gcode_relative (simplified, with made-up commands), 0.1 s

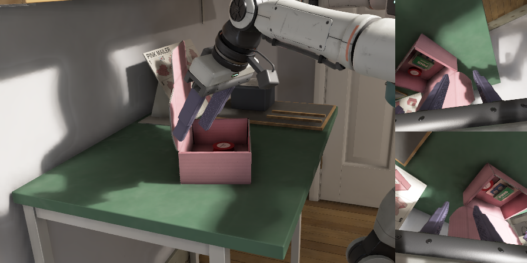R 544 -166 950, 45 27 -85, -38 92 9, 61. L 570 165 947, 44 -34 -83, 60 80 -1, 61. Camera 481 904 1200, 10 -94 -33, -99 -9 -5

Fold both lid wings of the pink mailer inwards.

T1 G91 G1 X5.8 Y-0.1 Z0.5 A-0.6 B-1.0 C3.6 S61.5
